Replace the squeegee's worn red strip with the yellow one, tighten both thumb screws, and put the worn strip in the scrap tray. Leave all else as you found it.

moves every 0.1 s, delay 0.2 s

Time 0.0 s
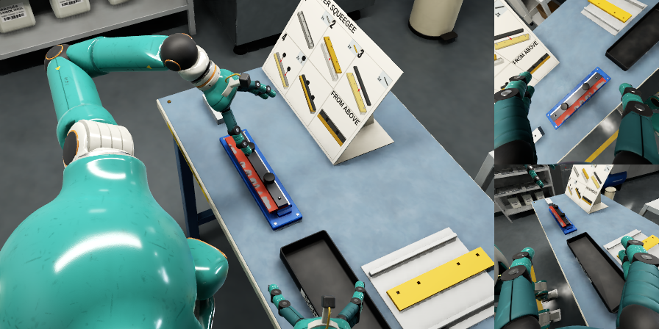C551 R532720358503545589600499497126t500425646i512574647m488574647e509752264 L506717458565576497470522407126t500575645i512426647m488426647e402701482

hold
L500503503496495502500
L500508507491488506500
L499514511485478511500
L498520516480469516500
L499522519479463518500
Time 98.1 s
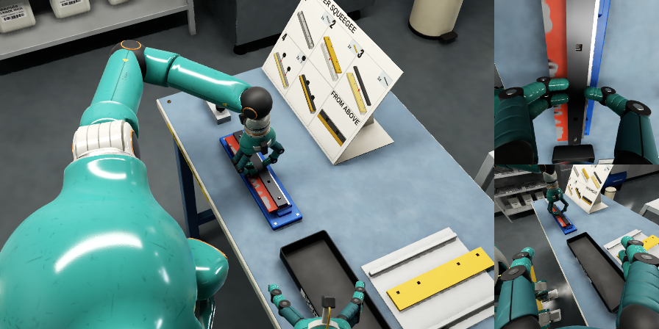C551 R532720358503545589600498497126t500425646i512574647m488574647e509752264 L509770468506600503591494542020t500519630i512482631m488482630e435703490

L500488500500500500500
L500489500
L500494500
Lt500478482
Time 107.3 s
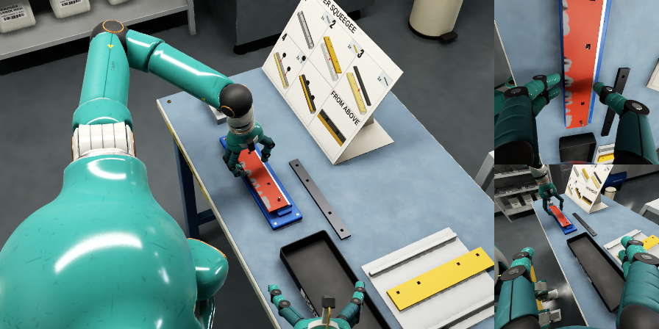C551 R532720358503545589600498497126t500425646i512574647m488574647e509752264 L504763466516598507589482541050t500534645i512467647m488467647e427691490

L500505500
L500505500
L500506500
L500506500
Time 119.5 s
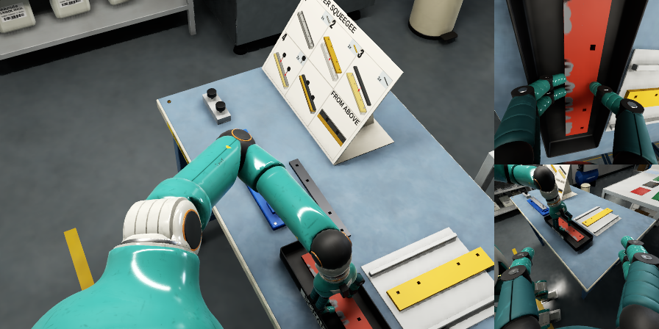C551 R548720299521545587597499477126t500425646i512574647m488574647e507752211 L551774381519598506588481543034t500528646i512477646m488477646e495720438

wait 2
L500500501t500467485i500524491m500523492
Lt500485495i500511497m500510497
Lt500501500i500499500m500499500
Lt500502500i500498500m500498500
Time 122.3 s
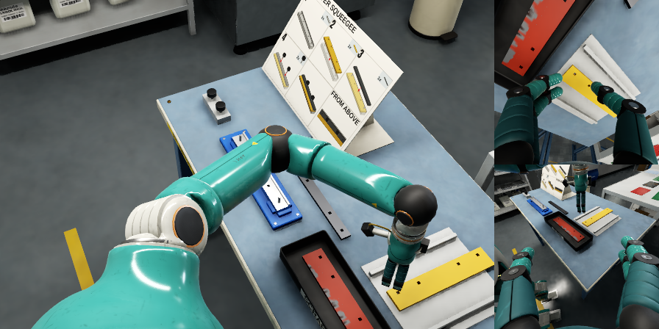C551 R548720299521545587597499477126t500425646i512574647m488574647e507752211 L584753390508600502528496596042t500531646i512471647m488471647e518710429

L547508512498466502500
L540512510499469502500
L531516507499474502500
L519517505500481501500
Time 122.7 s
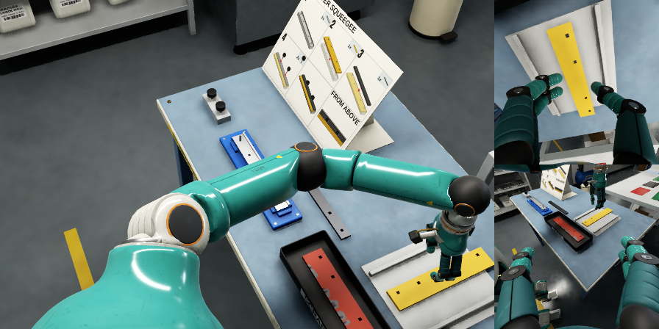C551 R548720299521545587597498477126t500425646i512574647m488574647e507752211 L602756394502600500483500598042t500531646i512471647m488471647e529709419

L509515503501488500500
L503510501501494500500
L501504500500498500500
hold
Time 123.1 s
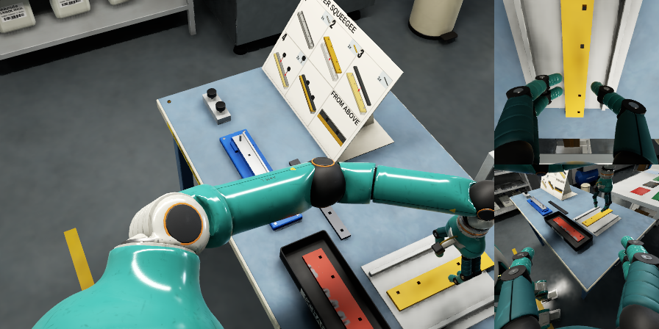C551 R548720299521545587597498477126t500425646i512574647m488574647e507752211 L609763396499600500458500591042t500531646i512471647m488471647e536709409

hold
hold
L500506501
L500512501500500499500
L500517500
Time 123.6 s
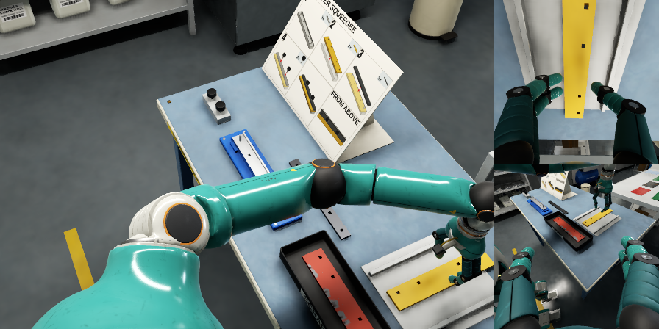C551 R548720299521545587597498477126t500425646i512574647m488574647e507752211 L610763396499600500457500590042t500531646i512471647m488471647e536710409

L500517500
L501514499501501500500
L500509500
L500504500500500499500
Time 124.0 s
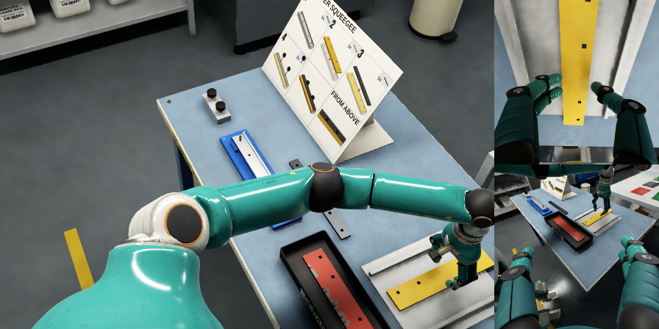C551 R548720299521545587597499477126t500425646i512574647m488574647e507752211 L610770396500600499457500590042t500531646i512471647m488471647e536712408

hold
hold
hold
L500501501
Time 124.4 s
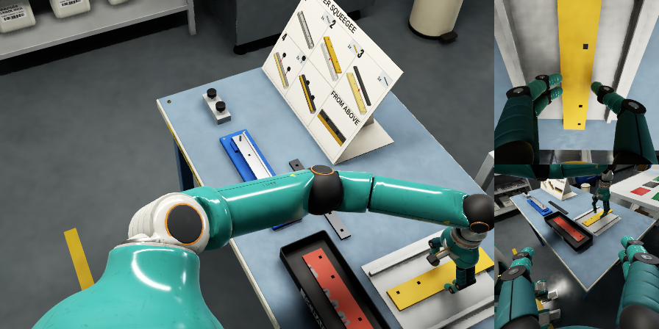C551 R548720299521545587597498477126t500425646i512574647m488574647e507752211 L610772396501600500458500591042t500531646i512471647m488471647e535713408

L500503501
L500505500
L500506499
L500505500
L500505500
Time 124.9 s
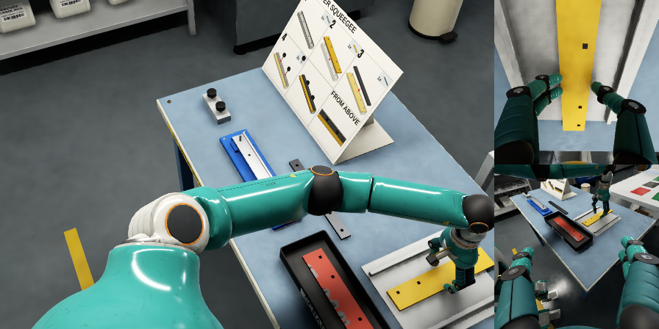C551 R548720299521545587597498477126t500425646i512574647m488574647e507752211 L610774396501600500458500591042t500531646i512471647m488471647e535714408

L500500500
hold
hold
hold
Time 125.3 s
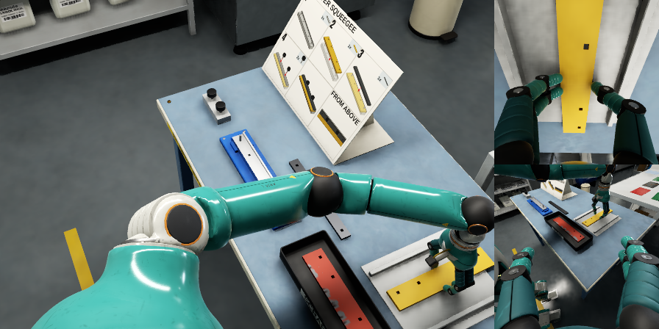C551 R548720299521545587597499477126t500425646i512574647m488574647e507752211 L610774396501600500458500591042t500531646i512471646m488471647e535714408

hold
L500500500m500500499
Lt500494499i500505500m500505499
Lm500505500
Lt500494500i500505500
Lt500495500i500505500m500504500
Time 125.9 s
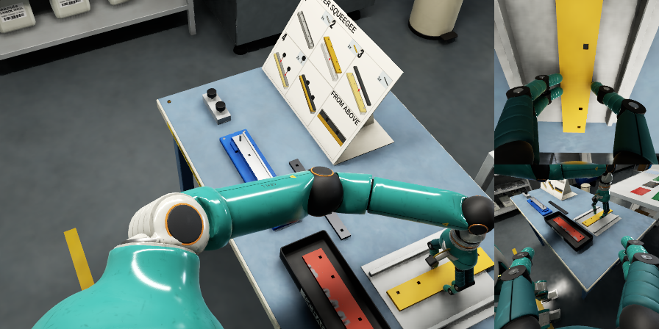C551 R548720299521545587597499477126t500425646i512574647m488574647e507752211 L610774396501600500458500591040t500529646i512471647m488472646e535714408

Lt500496500i500505500m500499500
Lt500495500i500505500m500499500
Lt500496499i500503499m500503499
Lt500487495i500511497m500511497
Lt500478490i500519493m500518494
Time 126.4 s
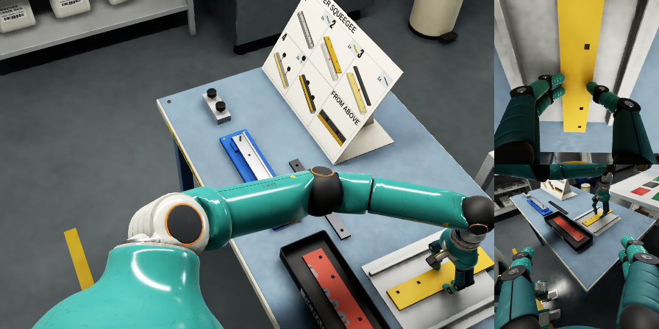C551 R548720299521545587597498477126t500425646i512574647m488574647e507752211 L610774396501600500458500591031t500523646i512474647m488474647e535714408

L500502501t500474488i500522492m500522493
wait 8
L500500500
L500497500
L500493501
L500488500
L500482500
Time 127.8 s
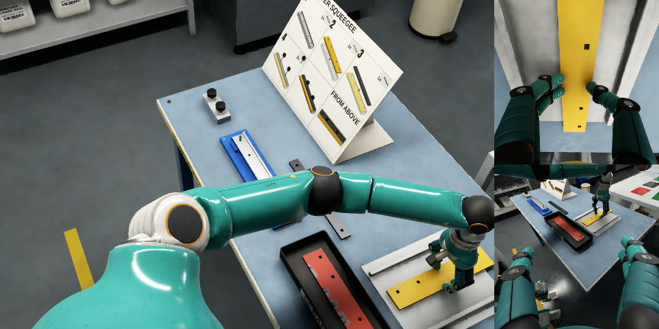C551 R548720299521545587597499477126t500425646i512574647m488574647e507752211 L610773396501600500458500591031t500522646i512474647m488475647e535714408

L500476500
L500472499
L500471499
L500472500
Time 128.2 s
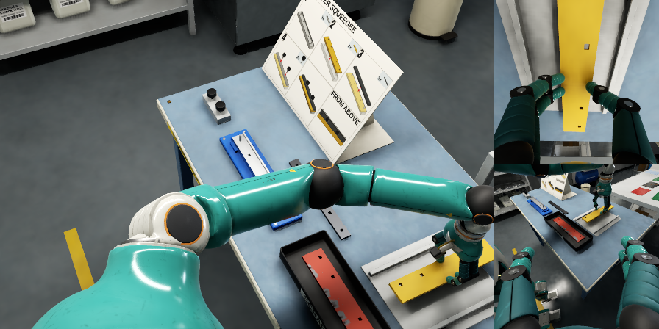C551 R548719299521545587597498477126t500425646i512574647m488574647e507752211 L610764396501600500458500591031t500522646i512474647m488475647e536711409

L500476500
L500486500
hold
hold
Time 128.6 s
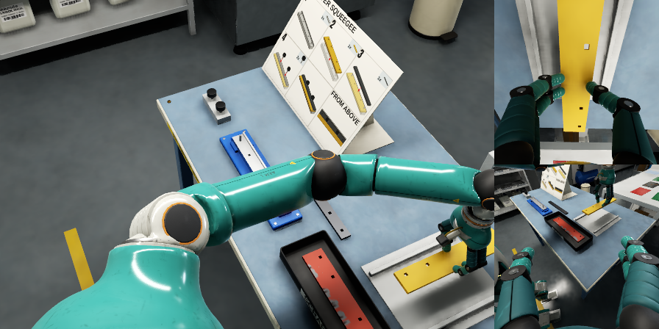C551 R548720299521545587597498477126t500425646i512574647m488574647e507752211 L610753396501600500458500591031t500522646i512474647m488475647e536705411

hold
hold
L500500499
hold
L500500499
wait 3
B499502501
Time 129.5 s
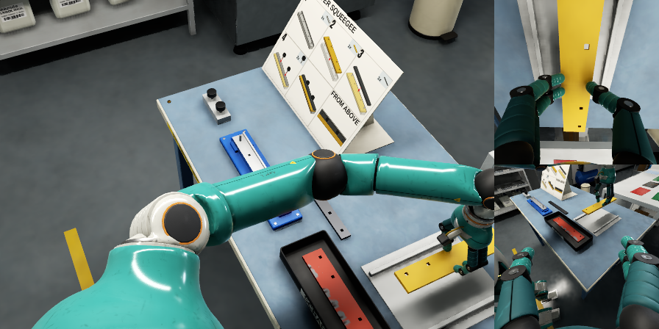C551 R548720299521545587597498477126t500425646i512574647m488574647e507752211 L610753396501600500458500591031t500522646i512474647m488475647e537705411

B496506504
L500500501 B492512509
B488518514
B484524518
B480528520
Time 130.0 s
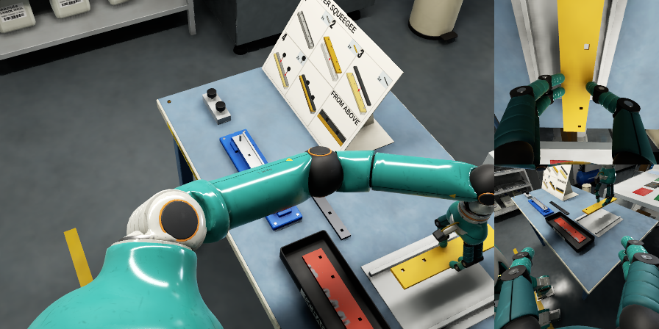C551 R546720303519545587598499479126t500425646i512574647m488574647e506752217 L606753402501600500456500590031t500522646i512474647m488475647e531705417

B478531523
B477533524
B477533525
B478532524
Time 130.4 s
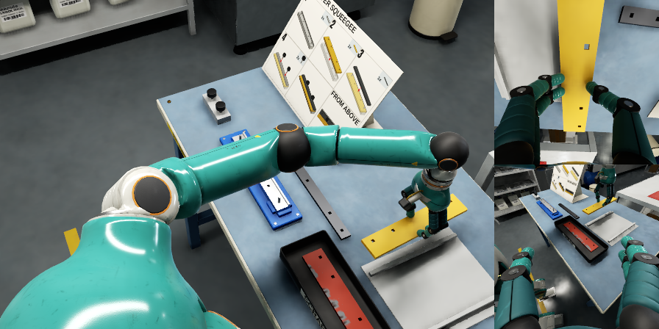C551 R536720322514545588599499486126t500425646i512574647m488574647e502752233 L590753424501600500450500587031t500522646i512474647m488475647e513705435

B479530523
B481527520
B485523517
B488518513
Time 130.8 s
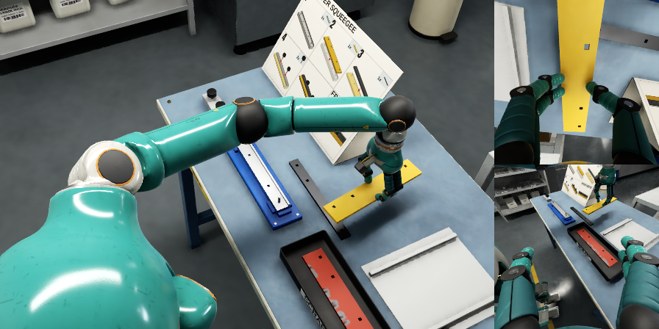C551 R524720341507545589600498493126t500425646i512574647m488574647e497752249 L570753446501600500444500583031t500522646i512474647m488475647e494705451

B492512509
B496506504
hold
hold
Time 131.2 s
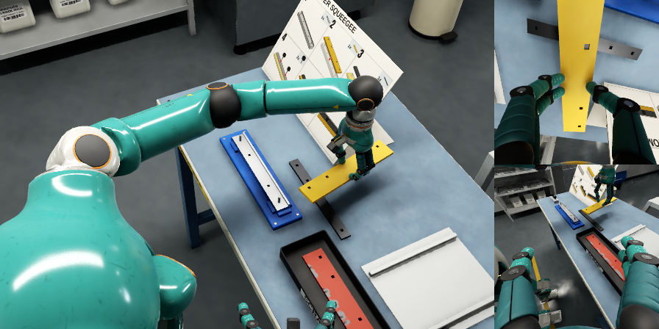C551 R518719350504545589600498496126t500425646i512574647m488574647e495752256 L560753457501600500441501581031t500522646i512474647m488475647e485705457

hold
hold
hold
hold
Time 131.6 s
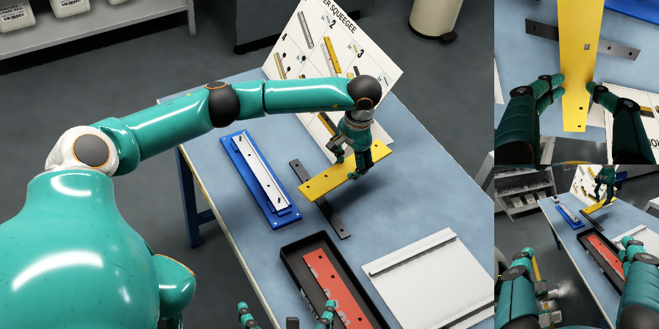C551 R518720349504545589600499496126t500425646i512574647m488574647e495752255 L561753456501600500441500581031t500522646i512474647m488475647e486705457

hold
L492499496500506500500
L482498492500513500500
L473497488500519500500
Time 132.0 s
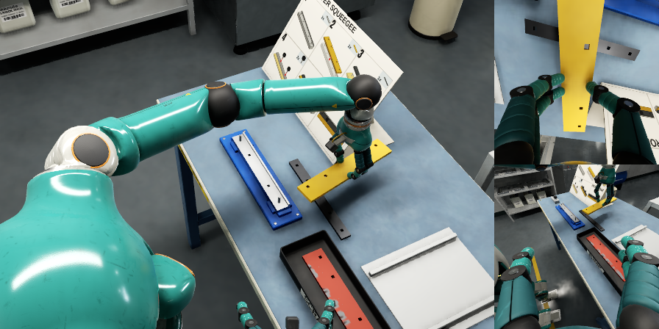C551 R518720349504545589600499496126t500425646i512574647m488574647e495752255 L559753456501600500444500583031t500522646i512474647m488475647e484705458

L466497484500524501500
L463497482500526501500e472497522
L462496482499527501500e472492522
L462496484499527501500
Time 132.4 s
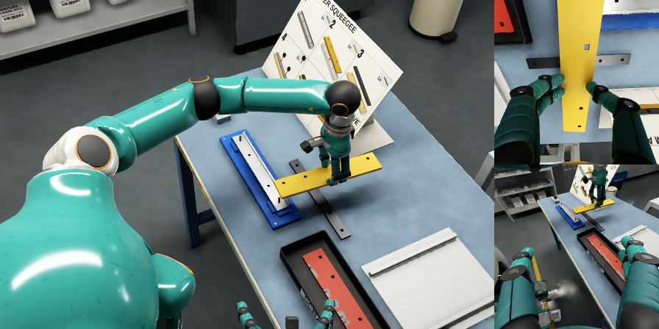C551 R518720350504545589600499496126t500425646i512574647m488574647e495752255 L545752449501600501475499597031t500522646i512474647m488475647e473707467

L461497486499527502500
L461496493499527502500
L463496503499527501500
L472496519499527501500
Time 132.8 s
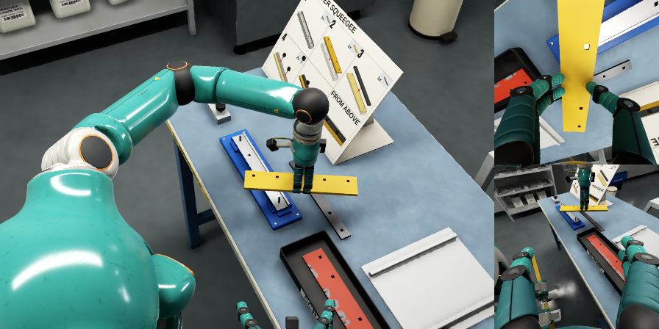C551 R518720349504545589600499496126t500425646i512574647m488574647e495752255 L528750444500600500517500599031t500522646i512474647m488475647e461704475

L484497532499527501500
L495499539499527501500
L502500541500527501500
L505502541500527500500
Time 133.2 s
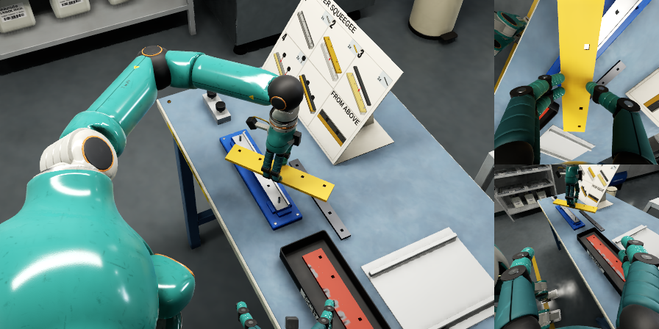C551 R518720350504545589600498496126t500425646i512574647m488574647e495752255 L520749454500600499551500586031t500522646i512475647m488475647e451700479

L506504540500526500500
L504507533500523500500
L503510525500519500500
L502511516501514500500
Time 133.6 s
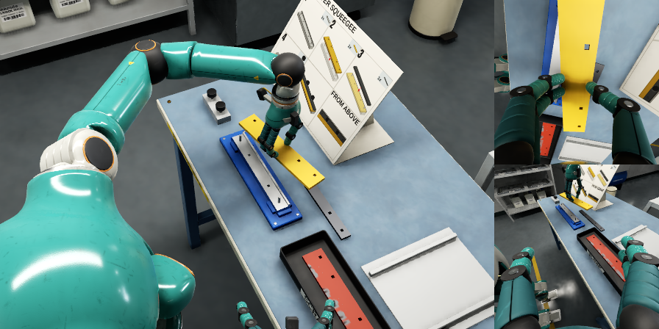C551 R518720350504545589600499496126t500425646i512574647m488574647e495752255 L522750471500600499580501560031t500522646i512475647m488475647e448697480

L501510508501510500500
L500506503
hold
hold
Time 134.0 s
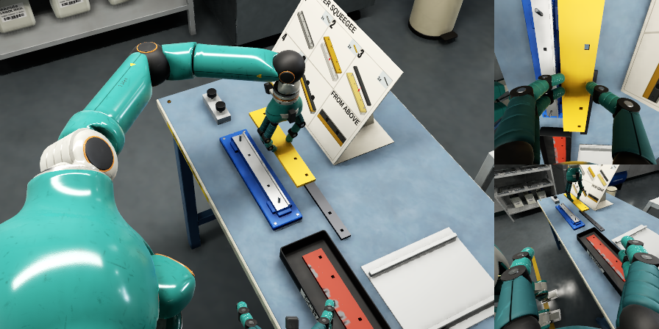C551 R518720350504545589600498496126t500425646i512574647m488574647e495752255 L523755477499600499590501543031t500522646i512475647m488475647e448698480

hold
L494500496500501500500
L487501491499501499500
L480502487
L476503485499500499500
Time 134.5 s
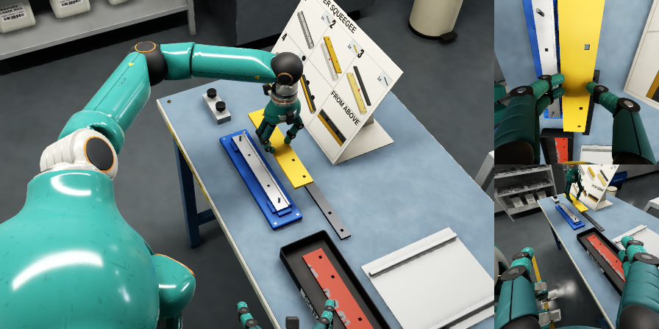C551 R518720350504545589600499496126t500425646i512574647m488574647e495752255 L520756475500600499591500542031t500522646i512475647m488475647e445697481

L476504485
L479505487499501500500
L484506490
L488507493499500499500
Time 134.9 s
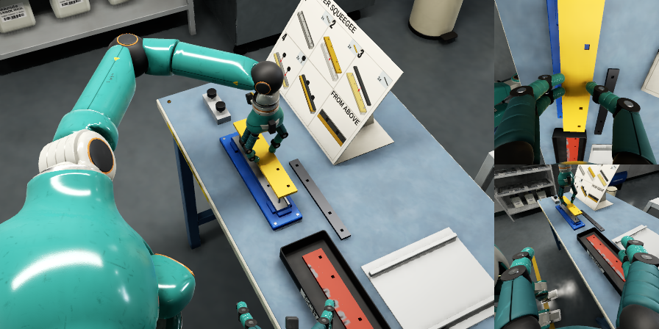C551 R518720349504545589600498496126t500425646i512574647m488574647e495752255 L511757470501600498591499542031t500522646i512475647m488475647e437694483

L493507496
L497506498
hold
hold
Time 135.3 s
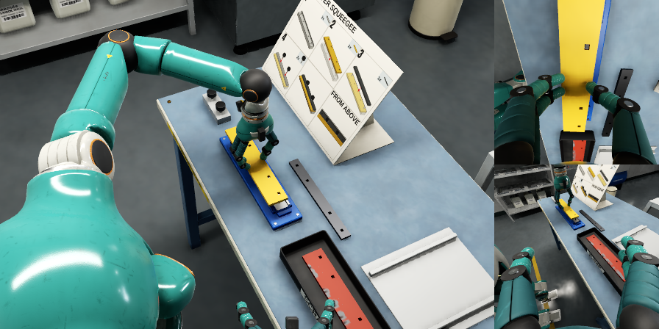C551 R518720350504545589600499496126t500425646i512574647m488574647e495752255 L506761467502600498591499542031t500522646i512475647m488475647e432693483

hold
L500500500
L500502500
L500505500
L500506500
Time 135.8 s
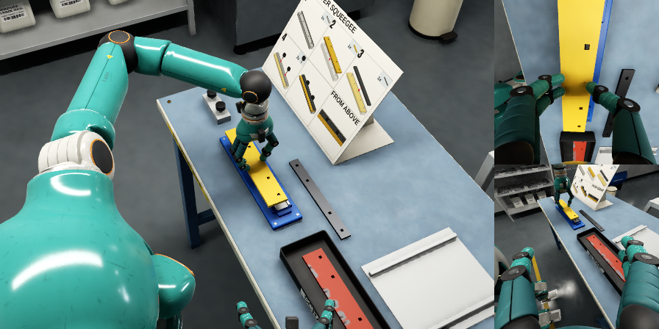C551 R518720350504545589600498496126t500425646i512574647m488574647e495752255 L506761467502600498591499542031t500522646i512475647m488475647e432693483

L500506500
L500500500
hold
hold
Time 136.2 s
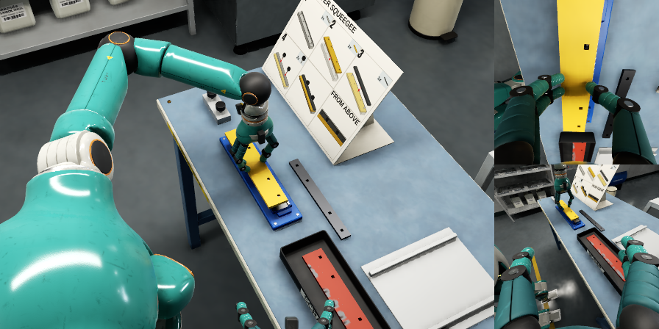C551 R518720349504545589600498496126t500425646i512574647m488574647e495752255 L506762467503600498591499542031t500522645i512474647m488474647e432693483

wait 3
L500500500500501500500
L501500500
L501501501
hold
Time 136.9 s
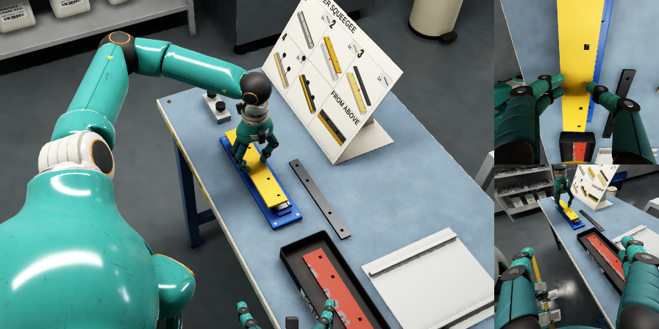C551 R518720349504545589600498496126t500425646i512574647m488574647e495752255 L507762467502600497591499542031t500522645i512474647m488474647e432693483

L500501502
L498501502
hold
L497501500
L498501499500501501500
L499501498
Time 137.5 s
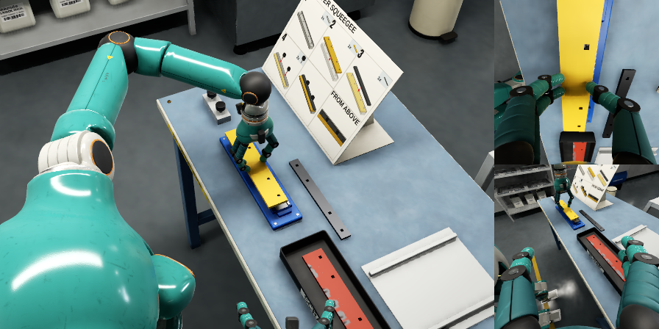C551 R518720349504545589600499496126t500425646i512574647m488574647e495752255 L506762467503600497591499542031t500522645i512474647m488474647e432693483

L500500498
L501500498
L502500499
L502500501
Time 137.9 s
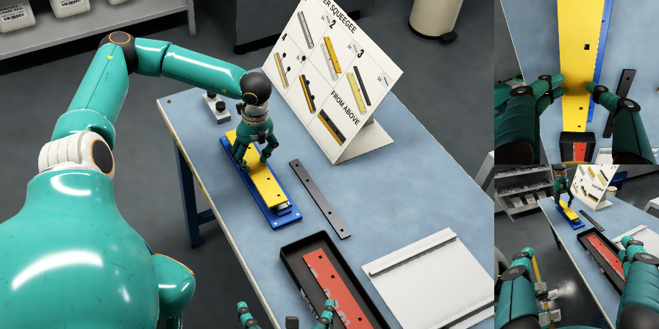C551 R518720350504545589600499496126t500425646i512574647m488574647e495752255 L506762467502600497591499542031t500522645i512474647m488475647e433694483

L501501502
L500501501
L499501501
hold
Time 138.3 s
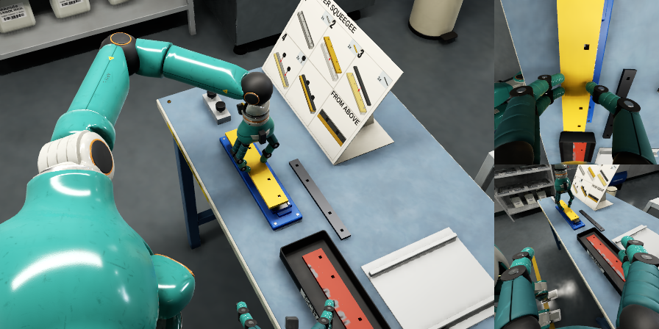C551 R518720349504545589600498496126t500425646i512574647m488574647e495752255 L507762467502600497591500542031t500522645i512474647m488474647e433694483

hold
L499501501
L499503501
L499506501
L499507501
L499508501
